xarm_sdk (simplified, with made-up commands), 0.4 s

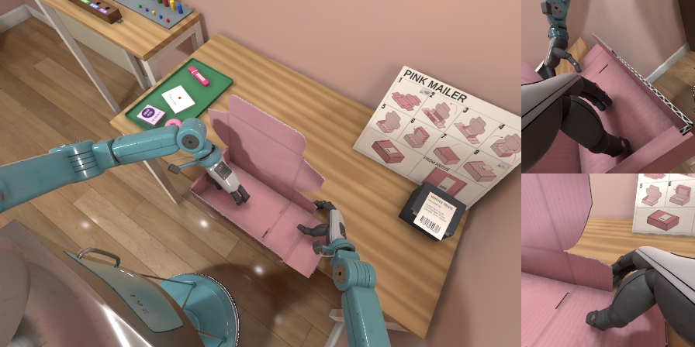R 520 -193 825, 2 71 -71, 100 -2 0, 62, tips 15 8 124, 21 85 125, 4 86 125. L 448 37 820, 0 -1 -100, 2 100 -1, 62, tips 15 -8 125, 21 -85 126, 4 -85 125. Base. Camera 240 -197 1553, 38 24 -89, 57 -82 2
right.set_servo_cartesian([520.3, -192.7, 825.2, 179.7, -45.0, 89.0])
right.set_gripper_position(550)
right.move_thumb(15.2, 8.4, 124.2)
right.move_index(21.1, 85.2, 125.2)
right.move_middle(4.3, 86.0, 125.4)
left.set_servo_cartesian([447.9, 37.4, 819.7, -179.2, 0.1, 178.9])
left.set_gripper_position(553)
left.move_thumb(14.8, -7.9, 124.7)
left.move_index(21.3, -85.2, 125.6)
left.move_middle(4.4, -85.3, 125.1)
base.move(0.0, 0.0, 0.0)

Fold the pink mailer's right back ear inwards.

right.set_servo_cartesian([481.6, -177.0, 826.5, 179.9, -45.1, 88.8])
right.set_gripper_position(554)
right.move_thumb(15.3, 8.5, 124.2)
right.move_index(21.1, 85.0, 125.2)
right.move_middle(4.3, 85.8, 125.3)
left.set_servo_cartesian([447.5, 38.3, 811.7, -179.2, 0.3, 178.9])
left.move_thumb(14.9, -7.9, 124.7)
left.move_index(21.4, -85.3, 125.5)
left.move_middle(4.4, -85.4, 125.0)
base.move(0.0, 0.1, 0.0)
